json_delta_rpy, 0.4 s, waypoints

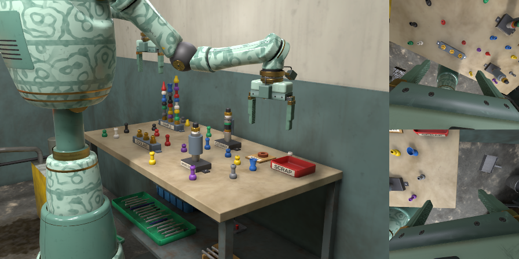R 264 -633 1077, 0 0 -100, 0 -100 0, 110. L 412 16 1178, 0 0 -100, 0 -100 0, 110. Base. Camera -731 -1177 1347, 74 62 -25, 64 -77 -1

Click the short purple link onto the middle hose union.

{"right": {"position": {"x": -0.7, "y": 0.4, "z": 0.9}, "rotation": {"roll": 0.0, "pitch": -0.1, "yaw": 0.0}}, "left": {"position": {"x": -0.7, "y": 0.4, "z": 0.3}, "rotation": {"roll": 0.0, "pitch": -0.1, "yaw": 0.0}}, "base": {"forward": 15.4, "left": 1.7, "turn_left": -0.2}}
